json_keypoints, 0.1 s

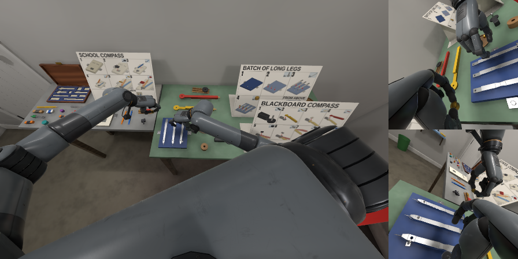R 471 -103 62, 3 6 -100, 72 70 6, 33, tips 17 11 114, 27 78 111, 6 44 75, -13 40 66. L 612 12 95, 13 -5 -99, -8 99 -6, 3, tips 18 -32 107, 25 -58 109, 6 -45 63, -14 -43 56. Base. Head -24 61. Camera 110 -26 696, 44 -19 -88, -40 -92 0
{"right": {"points": [467.3, -109.8, 181.8, 452.0, -121.3, 60.4, 490.2, -84.1, 63.8], "thumb": [17.2, 10.9, 114.4], "index": [26.7, 77.8, 111.3], "middle": [5.6, 43.8, 75.0], "ring": [-13.1, 40.2, 66.5]}, "left": {"points": [595.9, 17.8, 214.2, 610.8, 23.1, 94.7, 612.6, 0.7, 96.1], "thumb": [17.7, -32.4, 107.3], "index": [24.9, -57.7, 108.9], "middle": [5.6, -45.2, 63.5], "ring": [-13.6, -42.7, 56.0]}, "base": [0.0, 0.0, 0.000], "head": [-0.413, 1.073]}

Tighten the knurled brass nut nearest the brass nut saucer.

{"right": {"points": [467.6, -109.8, 178.1, 457.1, -116.7, 57.1, 485.6, -88.9, 59.6], "thumb": [17.2, 21.3, 107.5], "index": [25.8, 68.0, 108.7], "middle": [5.6, 43.4, 74.8], "ring": [-13.0, 39.5, 65.8]}, "left": {"points": [595.7, 18.1, 214.0, 610.7, 22.1, 94.6, 612.3, 2.2, 95.8], "thumb": [19.4, -38.5, 105.2], "index": [24.4, -52.3, 105.8], "middle": [5.6, -45.3, 63.5], "ring": [-13.5, -42.7, 56.0]}, "base": [0.0, 0.1, 0.000]}
